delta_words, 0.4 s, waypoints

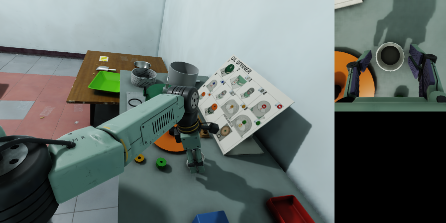R 182 465 382, 41 91 -2, -5 0 -100, 78. Base. Camera 505, 10 59 80, 98 -17 0

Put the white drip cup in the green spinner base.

R right 3 down 6 tipaway 0
